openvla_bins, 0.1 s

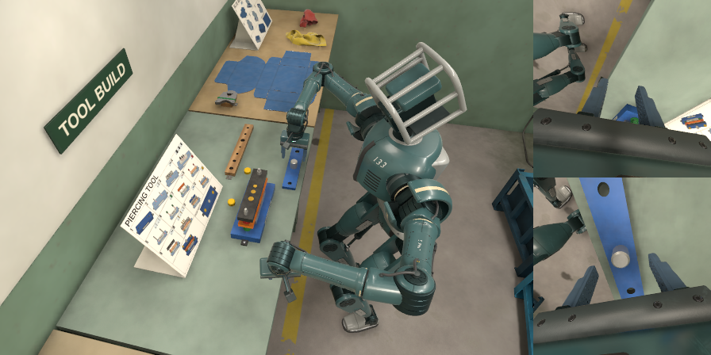R 114 -88 1497, 1 67 74, -97 -16 16, 76. L 38 291 1060, 0 46 89, -100 4 -2, 42. Base. Camera 1122, -2 -67 -74

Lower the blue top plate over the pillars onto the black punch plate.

128 128 128 128 128 128 177 128 128 128 128 128 128 97 128 128 128
